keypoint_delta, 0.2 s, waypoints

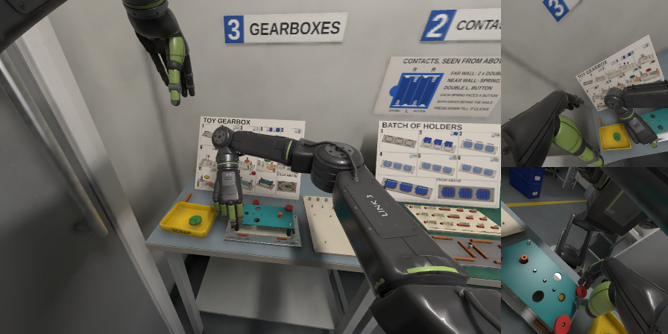R -41 383 386, 3 100 -1, 9 -1 -100, 20, tips 15 29 124, 24 64 125, 6 64 125, -10 40 66, -22 39 60. L -139 55 397, 1 100 -1, 10 -1 -100, 96, tips 15 12 123, 21 -106 124, 4 -106 125, -13 -107 121, -28 -104 102. Base. Camera 445, 0 50 87, 100 0 0

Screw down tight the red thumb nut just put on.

R500500501504500483497500514t500499500i500499500m500499500r500500500l500500500 L500500500t500499500i500500500m500500500r500501500l500501500 B500500500
